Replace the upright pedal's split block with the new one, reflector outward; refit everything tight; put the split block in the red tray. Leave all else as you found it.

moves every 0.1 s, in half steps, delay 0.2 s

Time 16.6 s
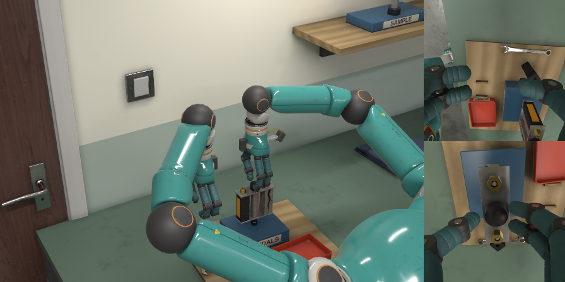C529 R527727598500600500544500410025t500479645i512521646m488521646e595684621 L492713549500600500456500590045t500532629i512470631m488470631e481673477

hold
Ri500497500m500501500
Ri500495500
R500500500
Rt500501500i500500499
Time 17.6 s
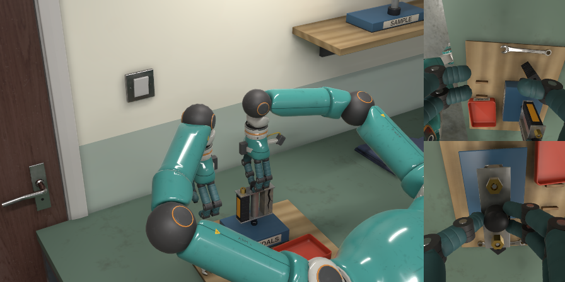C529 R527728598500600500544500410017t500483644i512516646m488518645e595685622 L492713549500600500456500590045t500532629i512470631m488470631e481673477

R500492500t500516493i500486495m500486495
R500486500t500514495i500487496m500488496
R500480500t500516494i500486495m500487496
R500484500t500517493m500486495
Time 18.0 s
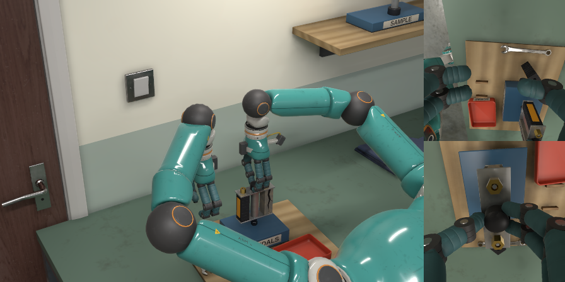C529 R527727598500600500544500410017t500483644i512516646m488518646e595684621 L492713549500600500456500590045t500532629i512470631m488470631e481673477

R500486500
R500486500
hold
hold
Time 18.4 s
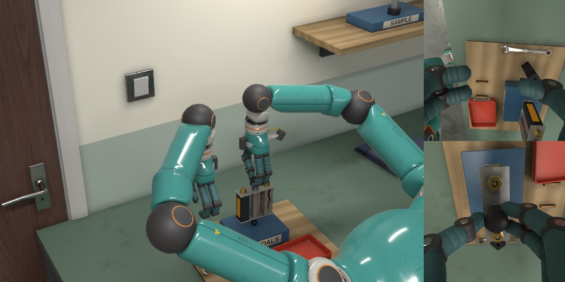C529 R527723598500600500544500410017t500483645i512515646m488518646e595683620 L492713549500600500456500590045t500532629i512470631m488470631e481673477

R500500500
hold
R498498499500502500500
R498490493500516500500
R496482486500534500500e498480486
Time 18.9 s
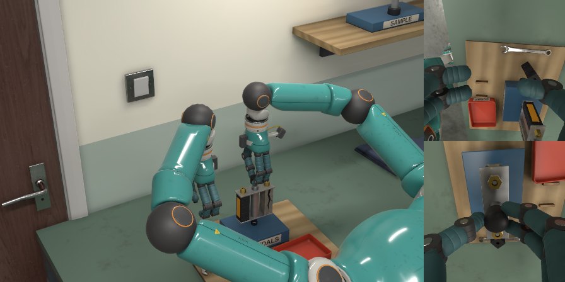C529 R526722598500600500543500410017t500483645i512515646m488518646e595683620 L492713549500600500456500590045t500532629i512470631m488470631e481673477

R492486475500566500500e493474479
R487496464498596499500e489474476
R485500458500610497500t500519492i500485494m500485495e486478473
R487500456501614498500t500521490i500483493m500484494e485474470
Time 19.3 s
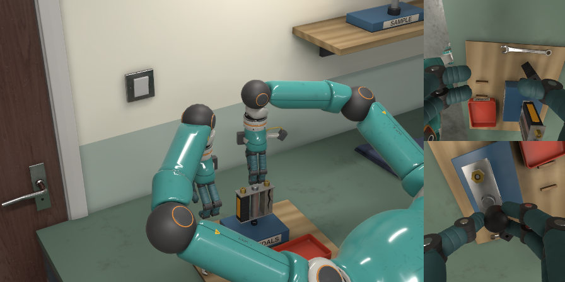C529 R524720592500600500489500401017t500483645i512515646m488518646e594678616 L492713549500600500456500590045t500532629i512470631m488470631e481673477

R487500456500616500500t500522489m500483493e488474470
R487504459500612500500e488476470
R489526468498588499500t500521490e488490480
R492552478500560500500e491504495
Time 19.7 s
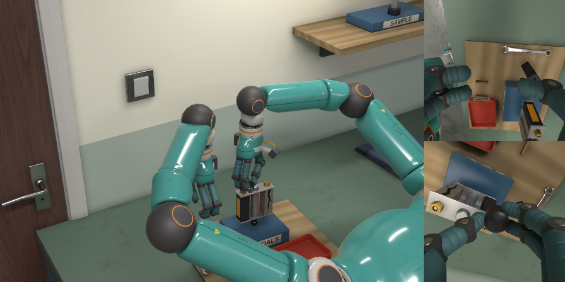C529 R521721583500600500421500439016t500483644i512516646m488518646e590673610 L492713549500600500456500590045t500532629i512470631m488470631e481673478

R496590492500530500500e490528515
R498614499t500516494i500486495m500486495e488542524
R500618500498502499500t500514494i500488495m500488495e490548525
R500604500t500516493i500486494m500486495e489544520
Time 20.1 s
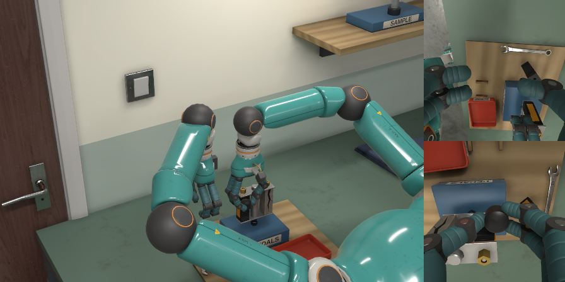C529 R520741581500600500410500456017t500483644i512516646m488518646e588677612 L492713549500600500456500590045t500532629i512470631m488470631e481673477

R500572500t500516493i500487495m500487495e493530512
R501540498t500515494i500488495m500488496
R501522498
R500518500
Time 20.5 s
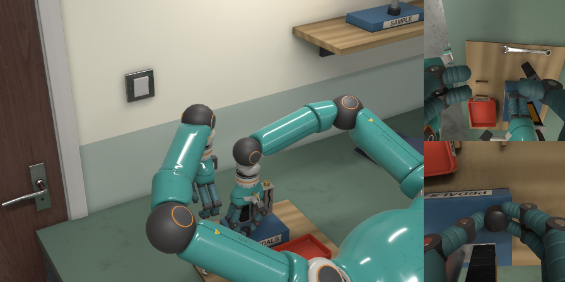C529 R521754581501600500410500456017t500483645i512515646m488518646e586684614 L492713549500600500456500590045t500532629i512470631m488470631e481673478

hold
R500504500
R500500500
hold
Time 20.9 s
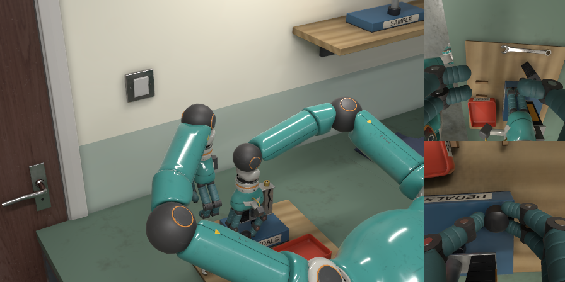C529 R521756581500600500410500456017t500483645i512515646m488518646e586686615 L492713549500600500456500590045t500532629i512470631m488470631e481673478

hold
R500502500
hold
R500502500
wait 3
Rt500507497i500494498m500494498
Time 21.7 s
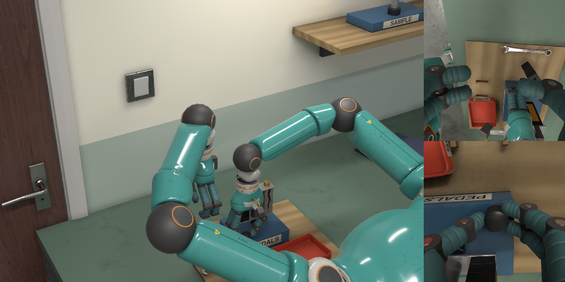C529 R521757581500600500410500456019t500481645i512516646m488518646e586686615 L492713549500600500456500590045t500532629i512470631m488470631e481673478

Rt500501500i500499500m500499500
Rt500499500i500501500m500502500
Rt500498500i500503500m500503500
Rt500497500i500504500m500504500
Rt500495500i500507500m500506500
Rt500495500i500507500
Rt500496500m500503500
hold
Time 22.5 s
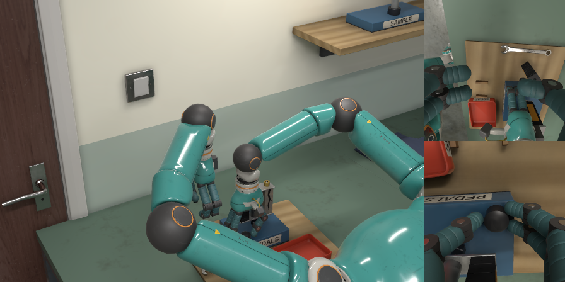C529 R521757581500600500410500456030t500476645i512523646m488524646e586686615 L492713549500600500456500590045t500532629i512470631m488470631e481673478

hold
R500486500
R500460500
R500428500e513464490
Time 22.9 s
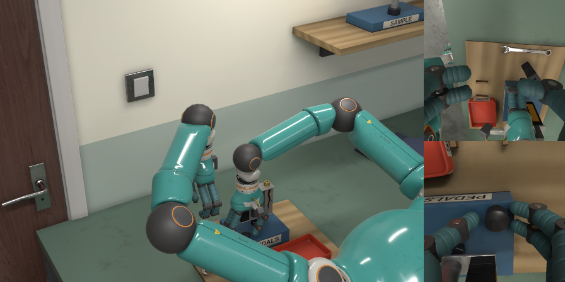C529 R521756581501600500410500456034t500474645i512525646m488525646e586685615 L492713549500600500456500590045t500532629i512470631m488470631e481673478

R500398500e518452484
R500380500502504501500e516448477
R500380503500514500500e513452474
R498400506500538500500t500504500i500496500m500496500e510456472
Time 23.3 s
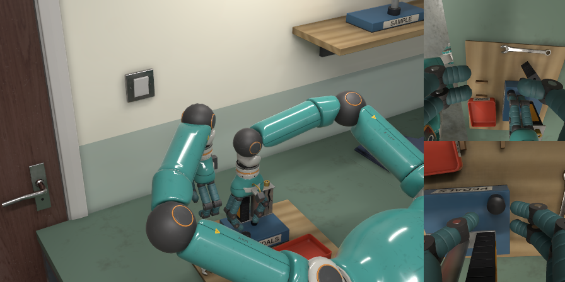C529 R521736581500600500410500457034t500474645i512525646m488525646e589677611 L492713549500600500456500590045t500532629i512470631m488470631e481673478

R497438510500572500500i500493500e507464475
R497470513500596497500t500504500i500496500e508474481
R498488516500606497500t500504500i500496500m500496500e507478485
R498500516501610498500t500504500i500496500m500496500
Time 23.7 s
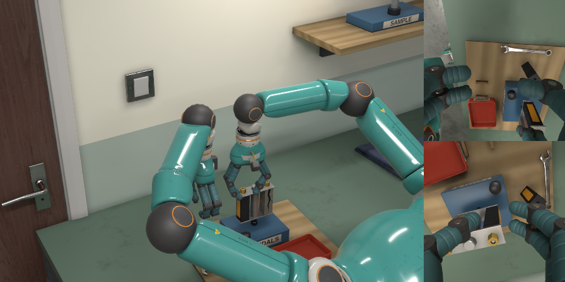C529 R520721583500600500400500493027t500477645i512521646m488522646e591669606 L492713549500600500456500590045t500532629i512470631m488470631e481673478

R496500515501610498500t500504500m500496500e504496498
R496500515500610500500t500500501i500501500m500501500e502500501
R496502517500612500500t500506498i500496499m500496499e501504506
R496500517501610498500t500501500i500499500m500498500e502500501
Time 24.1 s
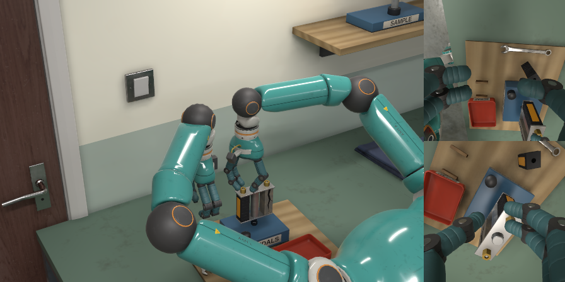C529 R520720586500600500433500574019t500482645i512517646m488518646e591667605 L492713549500600500456500590045t500532629i512470631m488470631e481673477

R498500516501610498500t500507498i500495499m500495499e500504503
R497500513500610500500t500513495i500490497m500490497
R498502516500612500500t500502500i500499500m500499500e502502504
R498498516501610498500t500495502i500503501m500502501e500498500
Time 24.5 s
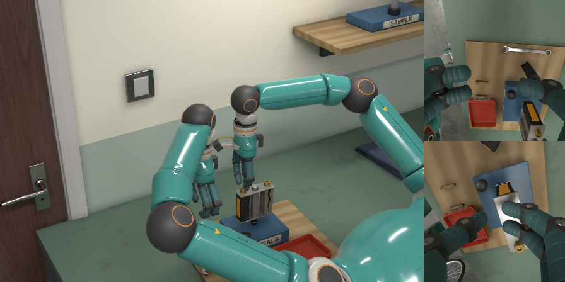C529 R519720589500600500498500600012t500486644i512515646m488515646e592667606 L492713549500600500456500590045t500532629i512470631m488470631e481673478

R498500516500608497500e501492493
R497504513500594500500
R498510509500568500500i500501501
R499508504500538500500
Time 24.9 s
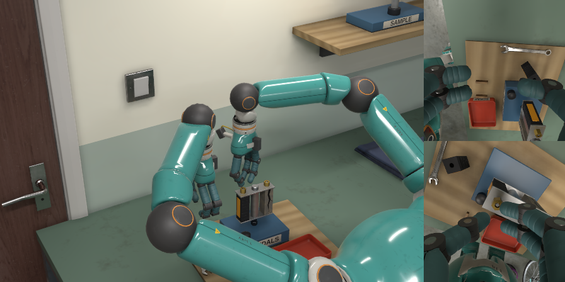C529 R519720593500600500570500571014t500484645i512515646m488515646e592666605 L492713549500600500456500590045t500532629i512470631m488470631e481673477

R499506502500516500500
R500502500
hold
hold
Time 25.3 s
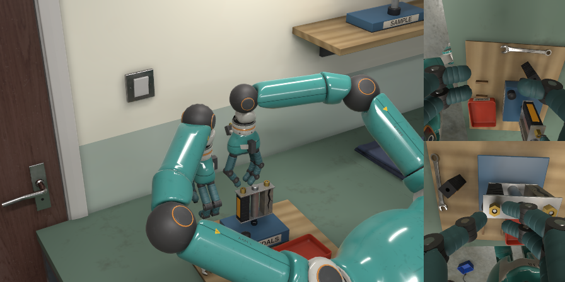C529 R518722594500600500586500552015t500483645i512516647m488515646e592666605 L492713549500600500456500590045t500532629i512470631m488470631e481673477

R497512500500508500500
R494524498500516500500
R497528498500514500500
R498524499500506500500
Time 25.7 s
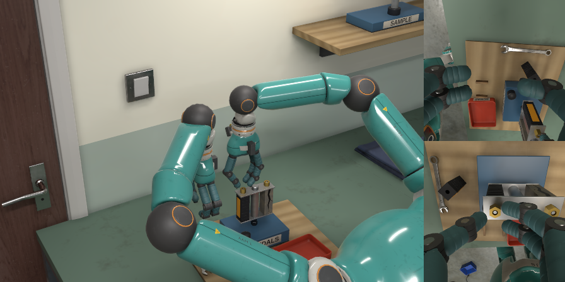C529 R518724594500600500588500547015t500483645i512516647m488515646e592666605 L492713549500600500456500590045t500532629i512470631m488470631e481673477

R500514500
hold
hold
Rt500502500i500498500m500498500
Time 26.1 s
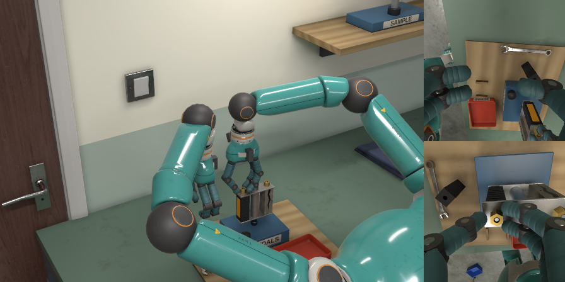C529 R518727593500600500590500544013t500485645i512515646m488515646e591667605 L492713549500600500456500590045t500532629i512470631m488470631e481673477

Rt500503499i500498499m500499500
Rt500508497i500494498m500495498
R498500499t500512495i500490497m500491497
Rt500512495i500491497m500491497
Rt500507497i500494498m500494498
Rt500505499i500498500m500495499
hold
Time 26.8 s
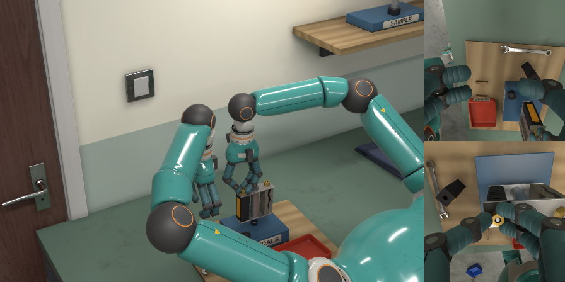C529 R518728593500600500590500545004t500490644i512509645m488512645e591667605 L492713549500600500456500590045t500532629i512470631m488470631e481673477

R500498500500498500500t500505498
R500500500500480500500t500506498i500496499m500494498
R501500498500456500500t500507497e502504504
R503500500500424500500i500495498
R504500498500396500500m500494498
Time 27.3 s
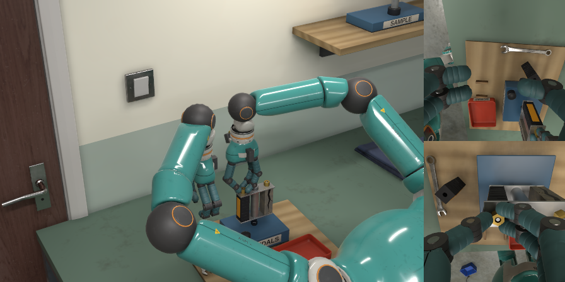C529 R518727593500600500577500563004t500490644i512509645m488512646e591668606 L492713549500600500456500590045t500532629i512470631m488470631e481673477

R504500498499382502500e502520520
R506500499499378502500t500508497m500493498
R504498501502378501500t500509496i500495498
R504500501502378501500t500510495i500493497m500492497e498520516
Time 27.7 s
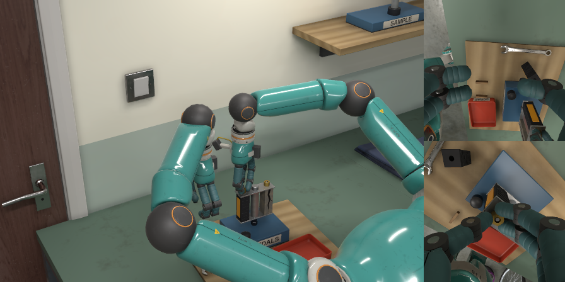C529 R518727593500600500514500599003t500490644i512509645m488511646e591672610 L492713549500600500456500590045t500532629i512470631m488470631e481673477

R505500504499376502500t500511495m500492497
R505498504499378502500e499520514
R503498505500378500500t500511495
R503498505500378500500e497520510
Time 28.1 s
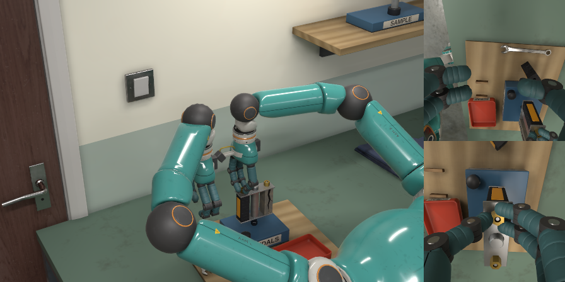C529 R519727593500600500431500572002t500490644i512508645m488511646e590677613 L492713549500600500456500590045t500532629i512470631m488470631e481673477

R501498506499378502500
R499498507499378502500e495518509
R498498506500378503500
R498498506500378503500
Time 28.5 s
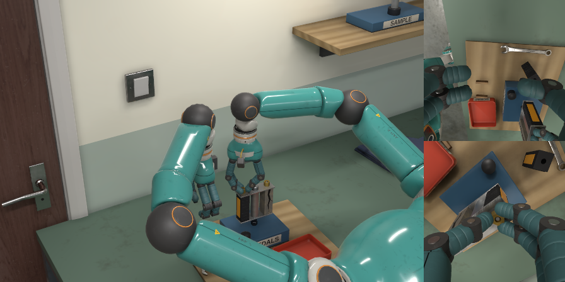C529 R519727593500600500400500491002t500490644i512509645m488511646e589681615 L492713549500600500456500590045t500532629i512470631m488470631e481673477

R496498505499378502500e495516503
R495498503500378500500
R496498502502378501500
R496498502500380503500e493514502
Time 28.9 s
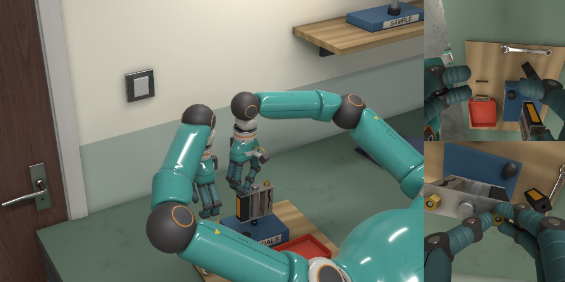C529 R519727594500600500445500417002t500491644i512509645m488511646e588685616 L492713549500600500456500590045t500532629i512470631m488470631e481673478

R494498501500378503500
R496498499499378502500i500492497m500491496
R496498499500378500500e498498496
R497498498502378501500e499488494
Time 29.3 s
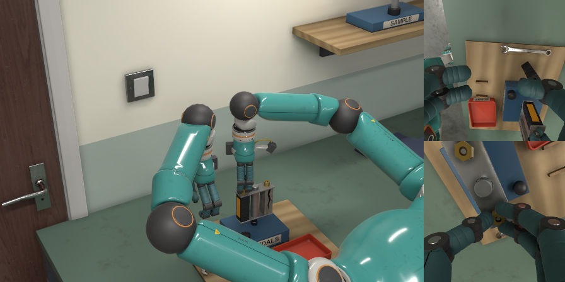C529 R518727594500600500530500405002t500491644i512509645m488511646e586689617 L492713549500600500456500590045t500532629i512470631m488470631e481673478

R498498496500378503500
R498498496499382502500e493512499
R500498497500402500500
R500498497502428501500
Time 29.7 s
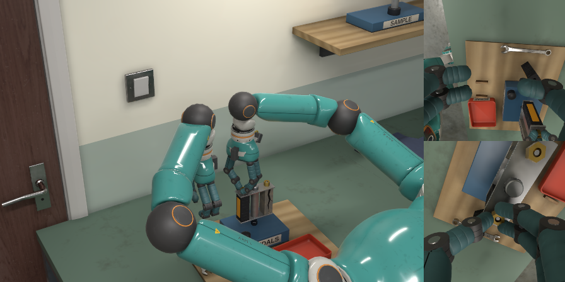C529 R518727594500600500593500463002t500491644i512509645m488511646e585690617 L492713549500600500456500590045t500532629i512470631m488470631e481673477

R501498498500460500500t500509496i500494498m500493497
Rt500506497i500495498m500494498
Rt500507497
hold
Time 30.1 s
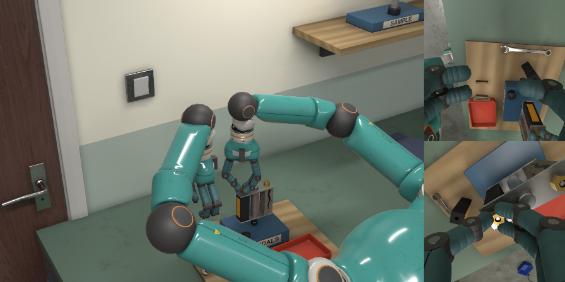C529 R518727594501600500600499496003t500490644i512509645m488511646e585691616 L492713549500600500456500590045t500532629i512470631m488470631e481673478

Ri500496498
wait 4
R501496498t500504498i500498499m500497499
R503494500500502500500t500501500i500499500m500499500
R503492500500516500500t500498500i500502500m500502500e506490499
R503490500500536500500t500497500i500503500m500503500e507484498
R502492501500568500500i500504500m500504500e512468494
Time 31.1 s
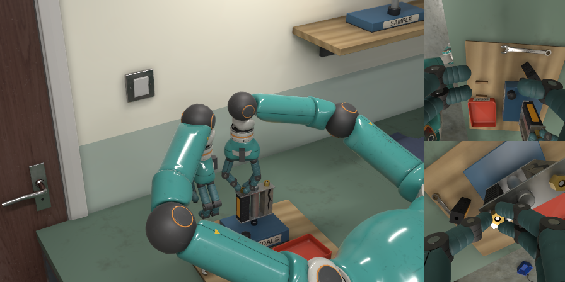C529 R518727594500600500600500494004t500489645i512509646m488511646e585690616 L492713549500600500456500590045t500532629i512470631m488470631e481673478

R500498503500596500500t500498500m500503500e514468496
R502500501501610498500t500497500i500503500m500502500
R502502501500612497500i500503501e508484496
R502502501498612499500t500497501i500503501m500501500
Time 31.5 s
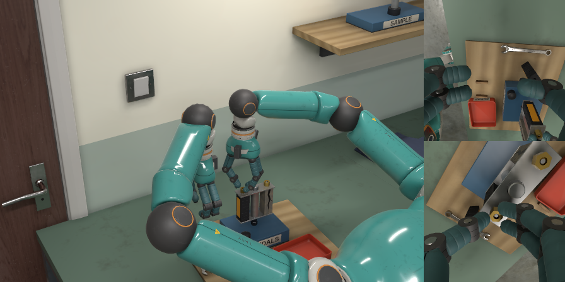C529 R518725594500600500582500442011t500486645i512513646m488515646e587684615 L492713549500600500456500590045t500532629i512470631m488470631e481673477

R502498501500612500500
R503500500501612498500e508480493
R502500501501612498500
R503500500500612500500
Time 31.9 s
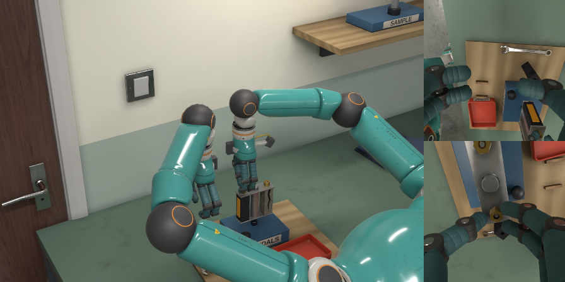C529 R519725594500600500513500401015t500483646i512515646m488516646e589681614 L492713549500600500456500590045t500532629i512470631m488470631e481673477

R503500500498612499500e508480493
R501500498498614499500
R501498498501612498500
R501500498501612498500
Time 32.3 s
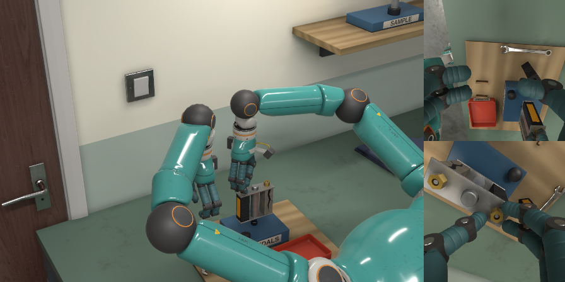C529 R519725594500600500428500431016t500483646i512516646m488516646e590677613 L492713549500600500456500590045t500532629i512470631m488470631e481673477

R501500498500614500500
R498500499500612500500e506482489
R500500497498612499500
R500500497498612499500e504478485
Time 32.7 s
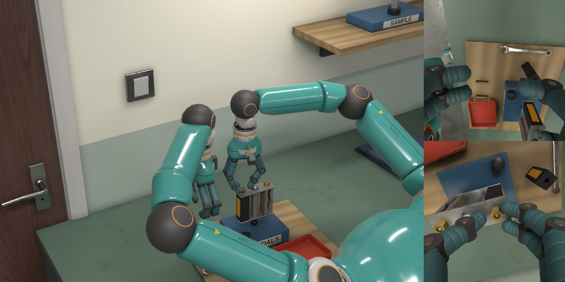C529 R519725594500600500400500496016t500483646i512516646m488516646e591674611 L492713549500600500456500590045t500532629i512470631m488470631e481673478

R500500500501612498500
R498500499501612498500e502478481
R498500499500612500500
R498500499500612500500e499494494
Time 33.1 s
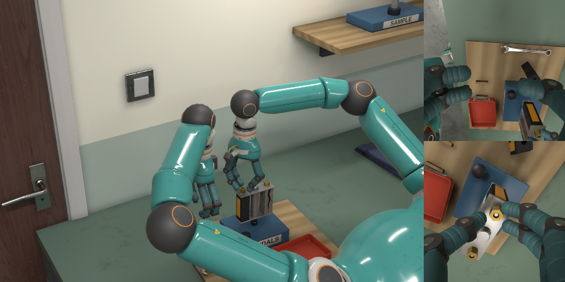C529 R519726593500600500429500570016t500483646i512516646m488516646e592669608 L492713549500600500456500590045t500532629i512470631m488470631e481673477

R498500499500612497500
R497502500498614499500e496502499
R496500499500610500500t500505500i500496500m500496500
R497508500501586498500i500495500
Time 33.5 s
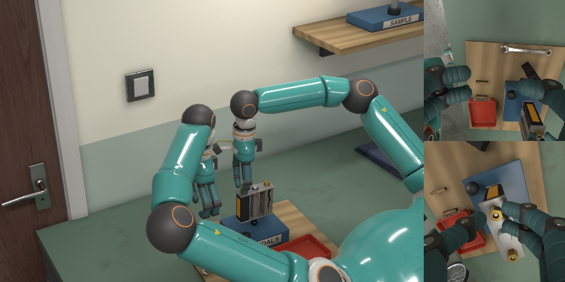C529 R519726593500600500504500600016t500483646i512516646m488516646e592668606 L492713549500600500456500590045t500532629i512470631m488470631e481673478

R498510499501560498500t500506500m500496500
R498508499500532500500t500506500i500495500m500495500
R500502500500512500500t500503500i500495500
Rt500500499i500495500m500500501
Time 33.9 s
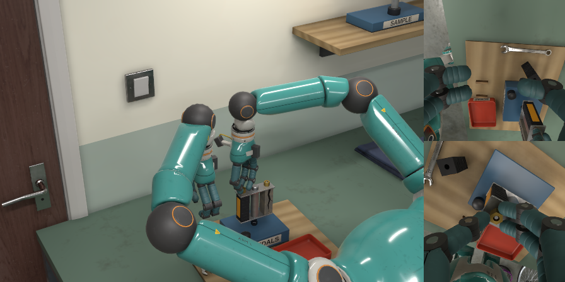C529 R518727593500600500557500582007t500488646i512511647m488512646e591667605 L492713549500600500456500590045t500532629i512470631m488470631e481673478

Ri500494500m500501500
Rt500505498i500498499m500498499
Rt500509498i500496498m500495498
Rt500512496i500494496m500492497
R500500500500496500500t500510497m500494498
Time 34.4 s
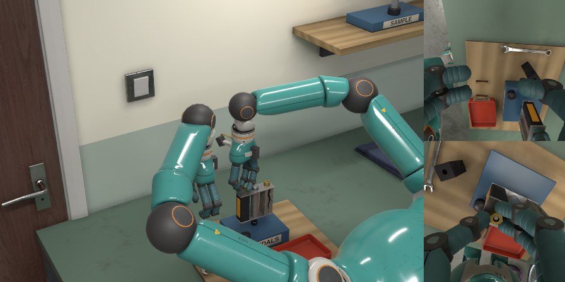C529 R518727593500600500559500581004t500489646i512509647m488511647e591667605 L492713549500600500456500590045t500532629i512470631m488470631e481673478

R502500501500480500500t500509496i500493497m500494498
R502500501499460502500
R503500500499428502500
R504500501500398500500t500507497i500494498m500495498
